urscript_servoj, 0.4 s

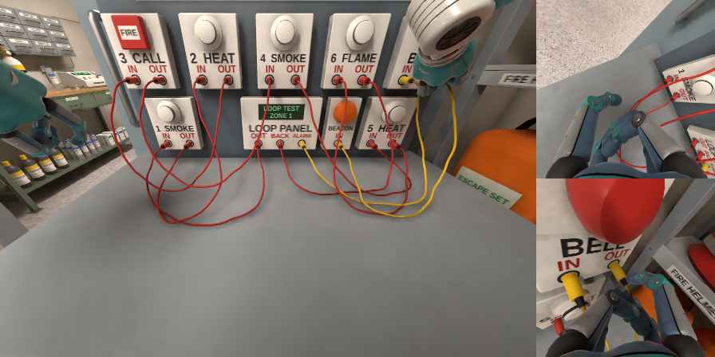R joints 109 49 -126 97 48 -82 -119, 611 -376 224, 63 -68 -38, -78 -54 -32, 0, tips 0 24 79, 17 0 124, 0 -6 96, -17 0 124. L joints 111 73 -126 137 44 -66 -57, 436 326 148, 59 23 -78, 72 29 63, 0, tips 0 -24 79, 17 0 124, 0 6 96, -17 0 124. Torso joints 471. Base. Head 0 32. Camera 166 0 246, 85 0 -53, 0 -100 0
servoj([1.9056, 0.8543, -2.1914, 1.6970, 0.8349, -1.4228, -2.0832]) # right
rq_move(255) # right
set_thumb([0.000, 0.024, 0.079]) # right
set_index([0.017, 0.000, 0.124]) # right
set_middle([0.000, -0.006, 0.096]) # right
set_ring([-0.017, 0.000, 0.124]) # right
servoj([1.9306, 1.2682, -2.1996, 2.3974, 0.7674, -1.1605, -0.9996]) # left
rq_move(255) # left
set_thumb([0.000, -0.024, 0.079]) # left
set_index([0.017, 0.000, 0.124]) # left
set_middle([0.000, 0.006, 0.096]) # left
set_ring([-0.017, 0.000, 0.124]) # left
set_torso([0.471])
set_base([0.000, 0.000, 0.0000])
set_head([-0.0003, 0.5564])

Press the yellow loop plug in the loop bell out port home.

servoj([1.8945, 0.8477, -2.1911, 1.6676, 0.8328, -1.4065, -2.0944]) # right
set_thumb([0.000, 0.024, 0.084]) # right
set_index([0.016, 0.000, 0.124]) # right
set_middle([0.000, -0.012, 0.086]) # right
set_thumb([0.000, -0.023, 0.085]) # left
set_middle([0.000, 0.012, 0.086]) # left
set_base([0.000, 0.000, 0.0001])
